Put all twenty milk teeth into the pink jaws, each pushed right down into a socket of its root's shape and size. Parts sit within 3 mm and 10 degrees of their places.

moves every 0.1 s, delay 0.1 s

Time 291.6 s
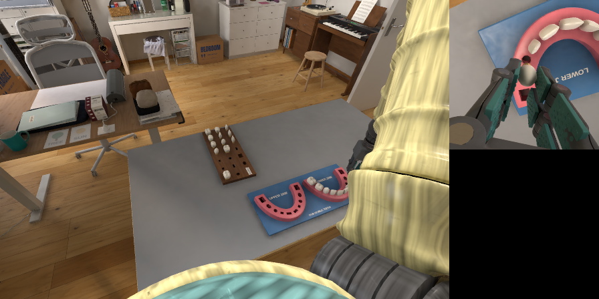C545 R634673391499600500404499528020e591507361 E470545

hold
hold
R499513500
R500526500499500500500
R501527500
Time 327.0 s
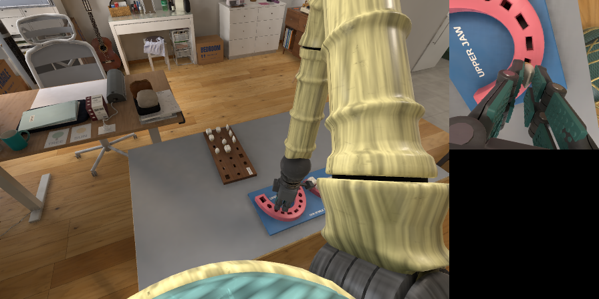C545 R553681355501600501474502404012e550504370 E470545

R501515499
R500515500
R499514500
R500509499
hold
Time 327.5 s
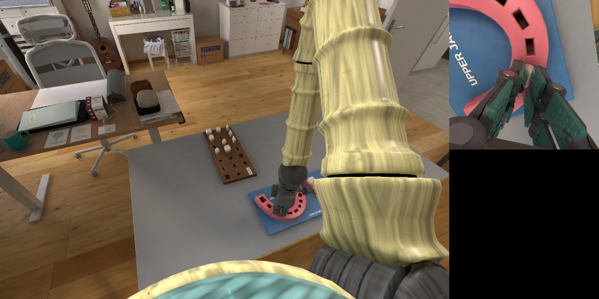C545 R553687355501600502474502403012e550511375 E470545

hold
R500502500
R500502500500500500510
R500502500500500500508
hold
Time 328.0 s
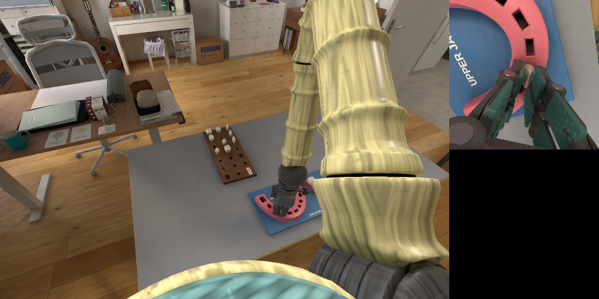C545 R553687356501600502474502403012e550512375 E470545

hold
hold
hold
R500498500
R500493499
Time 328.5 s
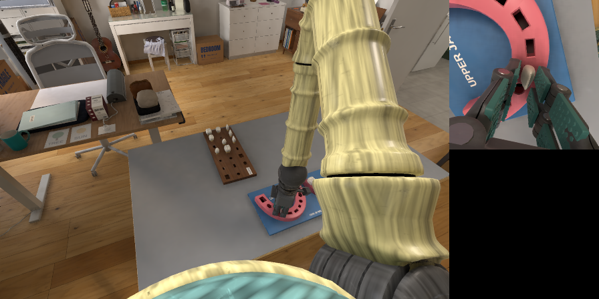C545 R553687355501600502474502403021e550512375 E470545

R499486499
R499477500
R498472502500501500513
R489470513500506500500
R480471527500510500500
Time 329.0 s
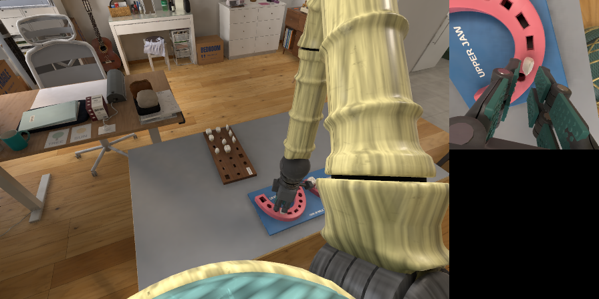C545 R550674359501600502468502405034e548499367 E470545

R472480538500512500500
R468490542500513500500
R467496544500513500500
R468499544500513501500
R468500544500513501500
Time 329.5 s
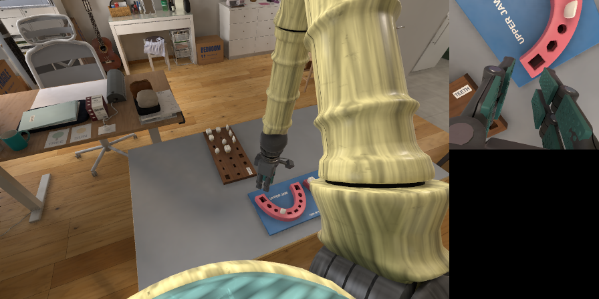C545 R536669380501600501449502414034e533494362 E470545

R468500544500512501500e467508502
R467500544501512501500e465510501
R466500544501513500500e467512501
R468500543500513500500e468514502
R469500544501512501500e468515502
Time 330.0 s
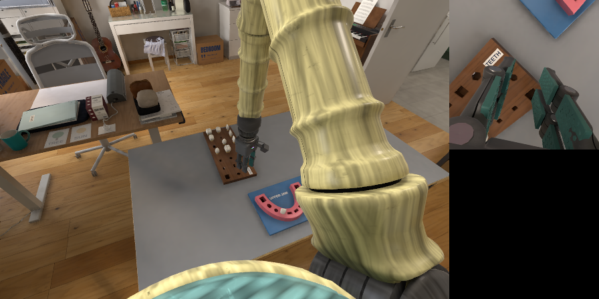C545 R518669404501600500430501429034e515499363 E470545

R468500544501512501500e468517502
R467500543500513501500
R467501544500513501500
R469503543501512500500
R469507543501512500500
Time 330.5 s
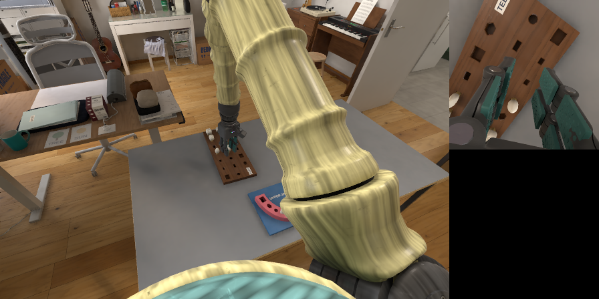C545 R499670430501600500414501449034e497511364 E470545

R470510541501512501500e473533506
R475514534501512501500e478533507
R482517525501511500500e485530508
R490517514501507500500e493522507
R496514506501504501500e497514505
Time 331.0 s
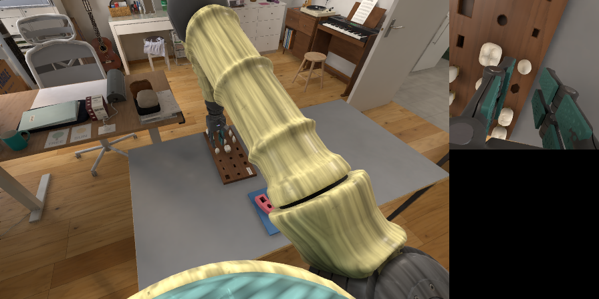C545 R489678444500600500406500466034e487528368 E470545

R500507501e500506503
Re501501501
hold
hold
R500513501500501499500
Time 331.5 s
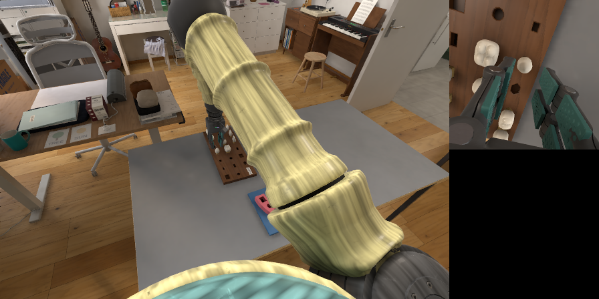C545 R489679445499600501406500467034e486529369 E470545

R501525501
R501526501
R501517501
R500507499
hold
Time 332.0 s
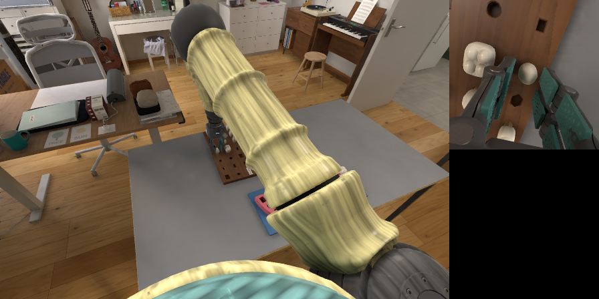C545 R489689445500600501405500468034e486537371 E470545

hold
R500500500500500500466
R500500500
hold
hold
